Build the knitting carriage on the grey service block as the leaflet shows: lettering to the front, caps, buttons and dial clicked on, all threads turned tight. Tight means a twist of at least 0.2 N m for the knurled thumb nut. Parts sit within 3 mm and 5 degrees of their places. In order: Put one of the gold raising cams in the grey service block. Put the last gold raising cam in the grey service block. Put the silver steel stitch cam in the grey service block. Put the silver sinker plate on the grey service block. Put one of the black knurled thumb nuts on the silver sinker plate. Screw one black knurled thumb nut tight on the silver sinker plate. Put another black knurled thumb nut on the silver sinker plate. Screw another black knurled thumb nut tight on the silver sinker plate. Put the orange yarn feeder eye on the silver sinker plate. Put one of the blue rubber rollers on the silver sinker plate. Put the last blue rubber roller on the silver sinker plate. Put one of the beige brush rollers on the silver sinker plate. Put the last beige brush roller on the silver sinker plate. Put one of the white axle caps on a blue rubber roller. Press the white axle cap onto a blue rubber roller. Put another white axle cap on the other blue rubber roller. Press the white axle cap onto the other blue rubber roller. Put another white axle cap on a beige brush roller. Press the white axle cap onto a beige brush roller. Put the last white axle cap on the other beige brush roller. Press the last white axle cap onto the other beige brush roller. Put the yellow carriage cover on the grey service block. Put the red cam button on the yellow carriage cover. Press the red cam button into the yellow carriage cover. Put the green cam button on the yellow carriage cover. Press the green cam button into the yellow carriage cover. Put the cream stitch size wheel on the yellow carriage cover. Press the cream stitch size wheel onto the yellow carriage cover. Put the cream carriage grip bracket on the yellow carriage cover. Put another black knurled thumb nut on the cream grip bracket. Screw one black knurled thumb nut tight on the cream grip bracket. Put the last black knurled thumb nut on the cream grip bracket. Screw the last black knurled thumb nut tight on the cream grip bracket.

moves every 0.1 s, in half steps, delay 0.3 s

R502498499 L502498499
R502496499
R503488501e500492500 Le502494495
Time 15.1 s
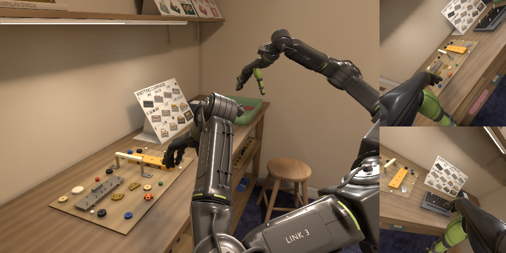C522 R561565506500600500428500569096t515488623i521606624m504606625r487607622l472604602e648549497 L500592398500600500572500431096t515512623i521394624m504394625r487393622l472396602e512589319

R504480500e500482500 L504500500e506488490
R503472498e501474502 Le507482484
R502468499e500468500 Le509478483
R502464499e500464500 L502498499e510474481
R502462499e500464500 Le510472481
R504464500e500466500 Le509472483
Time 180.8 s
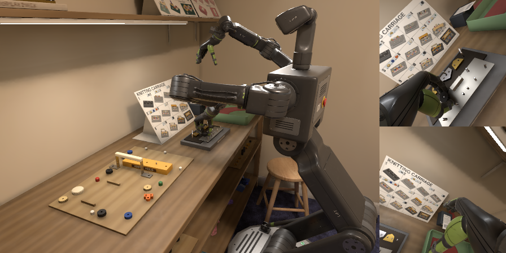C522 R520550608500600500418500558096t515488623i521606624m504606625r487607622l472604602e608534611 L516631554500600500569500428026t523474624i523433625m505433625r490457556l478459552e494555476

L500496500498432501500r500500502l500500502
L502494499500416500500r500500502e529516569
L502496499500414500500
L499498498499412503500t499500500r500500501l501500501
L501498497499418503500r500501501e531524556
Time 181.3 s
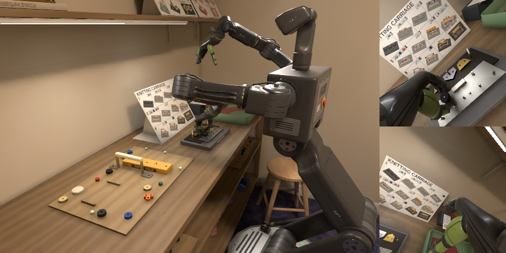C522 R520550607500600500418500558096t515488623i521606624m504606625r487607622l472604602e608534610 L516631554500600500585500448030t516476625i524431625m506430625r490459563l478460558e496556482

L501498497498450501500
L501498497500482500500r500501501
hold
hold
hold
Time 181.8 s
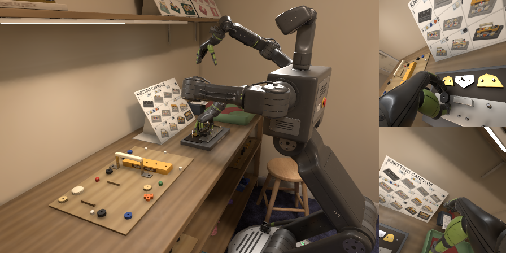C522 R520549608500600500418500558096t515488623i521606624m504606625r487607622l472604602e608534611 L516630554500600500599500515030t515476625i524431625m506430625r490459565l479461559e503561496

hold
L502500499t500494500i500505500m500509501
L501502497
Lt500494500i500505500m500505500
Lt500499499i500505500m500500499
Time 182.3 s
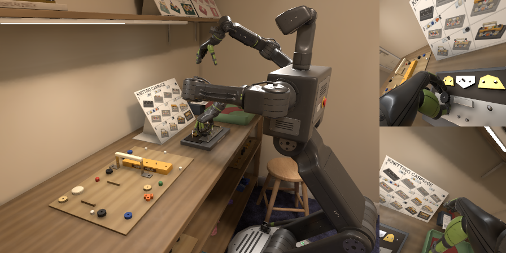C522 R520550608500600500418500558096t515488623i521606624m504606625r487607622l472604602e608534611 L516630554500600500599500516030t515476625i524431625m506430625r490460566l479461559e503561496

Lt501483495i499506498m500508496r500500499l500500499
Lt503470488i498513495m500516493r500500497l500500497
Lt503470488
L501498497500502500500t502473490i498510496r500500497l501499497
L501498497500518500500r500500497l501499498
L499498498500534500500l501499498
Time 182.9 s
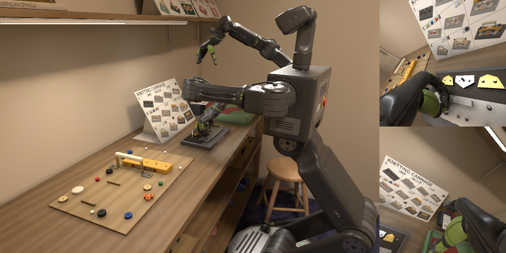C522 R520550608500600500418500558096t515488623i521606624m504606625r487607622l472604602e608534611 L516631554500600500599500516018t516470624i524438625m507436625r490460564l479461558e503561496

L501498497500542500500t500475491m498514495r500500497l500500498
L501498497500542500500t499472489i499511496m499515494l500500498
L500498500502544499500t498469487i498513496r500499497l500500498
L500498500502544499500t498466485i498515495m500515493l500499498e486484471
L502498499502542499500t496467486r500499498l500499498
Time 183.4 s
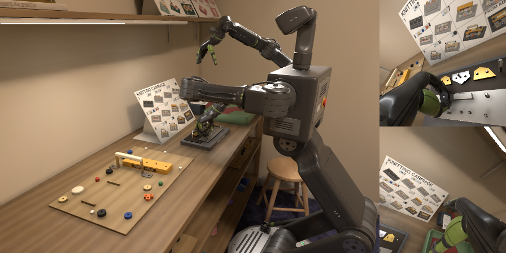C522 R520550607500600500418500558096t515488623i521606624m504606625r487607622l472604602e608534611 L516631553500600499600500492018t519470624i523437625m506438625r490460560l479460554e501560492

L503496501502542499500t494468487m499513494r500499498
L502498503500544500500t492470487l500499499
L504498503500542500500t489472488i499515495m500511495r500499499e486488471
L503496501502528499500t487474489i499513495m501508496r500498499
Lt485477491i499513496
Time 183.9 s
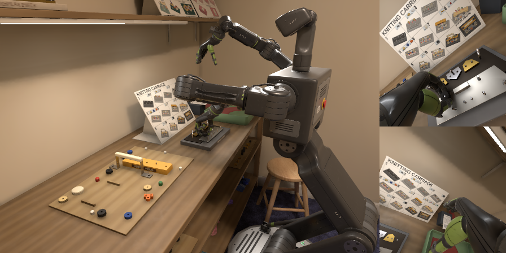C522 R520549607500600500418500558096t515488623i521606624m504606625r487607622l472604602e608535610 L516631553500600500589500454015t524469624i523436625m505440624r490459557l478459551e497557484

Lt483479491i498511496m502507496
Lt484480492i499510497m502509496
Lt494486495i499506498m501509496
Lt498495499i500501500m500504499
Lt502501500i500498500m499500500
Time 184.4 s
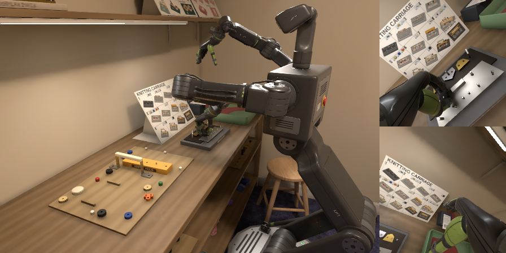C522 R521550608500600500418500558096t515488623i521606624m504606625r487607622l472604602e608533611 L517631554500600500580500440015t521468624i524439624m505437625r490457556l478458551e495555480

L500498496t500503500i500496500m499498500
Lt500504500i500495500m499496500
Lt495506500i500493501m500495500r500502504l501502503
Lt493505500i500496501m501496500l500501503
Lr500502507l501502505
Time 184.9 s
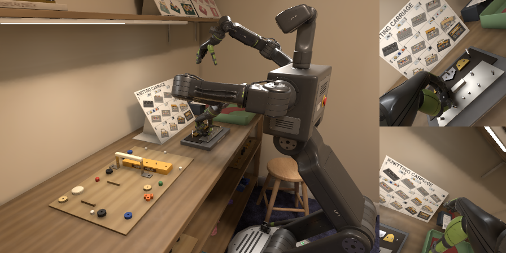C522 R520550608500600500418500558096t515488623i521606624m504606625r487607622l472604602e608533611 L516631554500600500580500440020t523471624i524436624m505435625r490457556l478458551e495555480

L502498499500494500500t496501500r500500504l500501503
L500496500500460500500r500500503
L499494498500424500500r500500502l500500502e525516557
L502496499498408501500
L502496499499410503500r500500502
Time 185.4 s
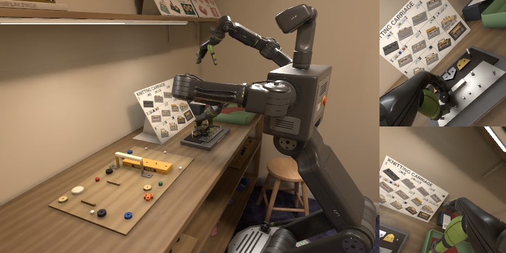C522 R520550607500600500418500558096t515488623i521606624m504606625r487607622l472604602e608533611 L516631554500600500583500445030t516476624i524431625m506431625r490459562l478460556e495555480

L503496498499444503500r500500502l500500502e522516540
L503498496500480500500
Lr500501501
Ll501501501
Lt499496500i499505500m501505500
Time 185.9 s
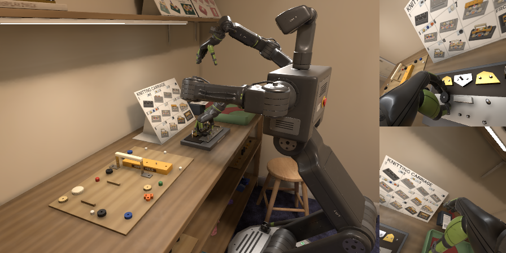C522 R521550608500600500418500558096t515488623i521606624m504606625r487607622l472604602e608534611 L517630554500600500600500507030t516476624i524431625m506431625r490459565l478460558e502561494

L500500500
L500502500i500505500m500505500
Lt500499500i500505500m500505500
Lt502486496i499507498m499507497r500500499l500499499
Lt504470489i498514495m499514493r500500497l500500497
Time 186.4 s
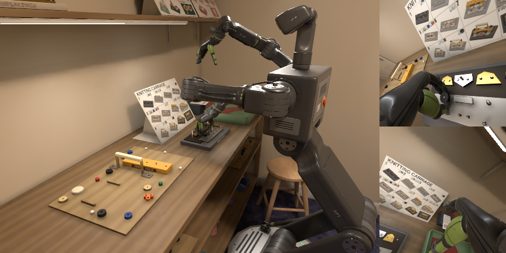C522 R520550608500600500418500558096t515488623i521606624m504606625r487607622l472604602e608534611 L516631554500600500600500508023t515473624i523435625m507435626r490460566l479461560e502561494

Lt505459481i497518492m499519490
Lt503467486i498514494m500515493r500500497l501500497
L500498496500502500500t502472489i498512495m500514494r500500497l501499497
L500498496500518500500t501473490i498512496
L500498496500534500500r500500497l500500498
L501498497500542500500t500471488i498513495m499515493r499500497l500500498
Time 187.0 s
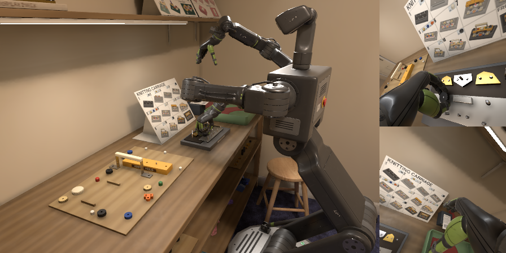C522 R520550608500600500418500558096t515488623i521606624m504606625r487607622l472604602e608534611 L516631554500600500600500508017t516470624i524439625m506437625r491460563l479461557e502561495

L501498497500544500500t500470487i497515494l500500498e484482472
L502498499502542499500t499470488m499514494r500499498l500499498
L502498499502542499500t497471488
L502498499502544499500t495471489m500512495r500499499l500499499
L502498499500544500500t493472488r499499499l500499499
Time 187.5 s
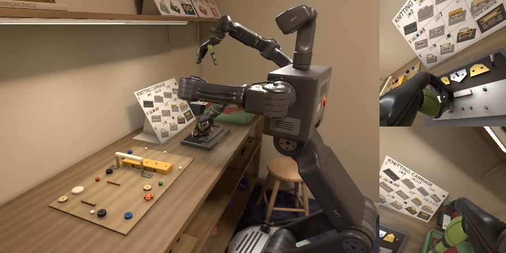C522 R520549607500600500418500558096t515488623i521606624m504606625r487607622l472604602e608534611 L516631553500600499598500479017t519470624i524438625m506438624r490460559l479460553e499558489

L503498501500544500500e487484468
L504498503502542499500t488473489m501509496r500499499l500499499
L503498498500526500500t487474489i499515495r500498499
Lt487475490i499512496m500512495
Lt486475490
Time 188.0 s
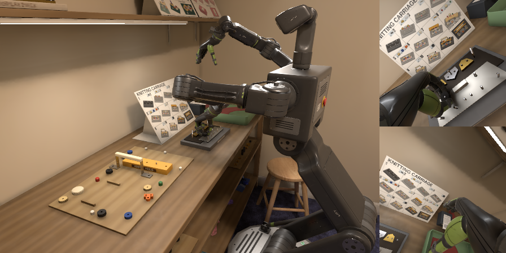C522 R520549607500600500418500558096t515488623i521606624m504606625r487607622l472604602e608533611 L516631554500600500582500443015t524469623i523437625m505439624r490459557l478459551e495555481

Lt485476490
Lt493483494i499509497m500509496
Lt496494498i500503499m500503499
Lt500501500i500499500m500499500
Lt500503500i500497500m500497500
Lt499505500i500495500m500495500
Lt494507501i500494500m501494500r500502503l500502504
